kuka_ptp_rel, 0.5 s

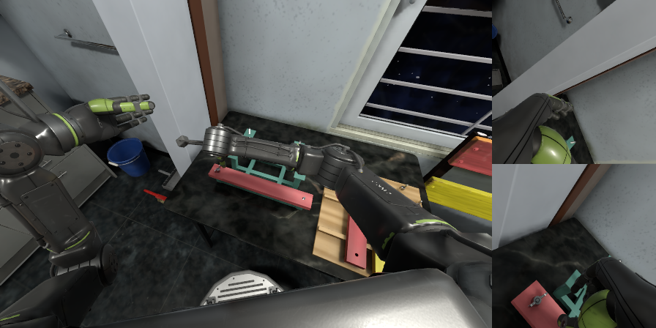R joints 62 11 -76 90 25 -94 83, 527 5 151, 0 0 -100, 97 -23 0, 21, tips 17 21 124, 15 71 125, 6 43 72, -10 40 66, -22 39 59. L joints 29 18 9 133 50 -91 101, 476 157 432, 36 -93 -11, -84 -37 40, 96, tips 15 12 123, 21 -106 124, 4 -106 125, -13 -107 122, -28 -104 102. Torso joints 454. Base. Head -8 52. Camera 98 -8 666, 61 -9 -79, -14 -99 0

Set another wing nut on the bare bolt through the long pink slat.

R: PTP_REL {A1 -2.39, A2 20.56, A3 4.02, A4 19.40, A5 3.75, A6 -0.95, A7 -1.31}
R: GRIP(17.3)
L: PTP_REL {A1 -0.24, A2 0.01, A3 0.17, A4 -0.05, A5 0.10, A6 0.16, A7 -0.21}
SET_torso({t1 0.9})
